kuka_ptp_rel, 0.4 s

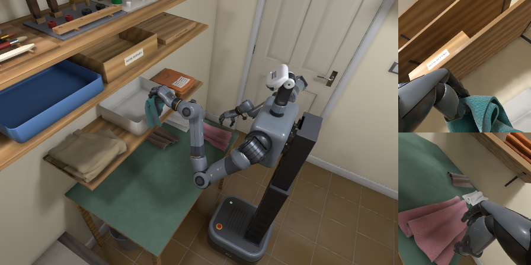R joints -31 84 -25 125 0 -19 63, 376 -322 111, 6 0 -100, 94 33 6, 50, tips 17 13 124, 27 80 125, 6 80 125, -16 80 121. L joints 30 24 -9 129 -4 -63 29, 618 185 599, 84 -7 -54, -54 3 -84, 6, tips 9 -28 122, 24 -48 124, 6 -52 127, -13 -50 122. Torso joints 749. Base. Camera -8 998 1365, 29 -64 -71, -88 -47 7

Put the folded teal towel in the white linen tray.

R: PTP_REL {A1 -0.17, A2 -0.02, A3 0.14, A4 -0.01, A5 -0.07, A6 0.08, A7 0.03}
R: GRIP(50.3)
L: PTP_REL {A1 8.61, A2 -1.82, A3 -0.54, A4 -14.80, A5 -3.17, A6 5.25, A7 1.63}
L: GRIP(0.0)
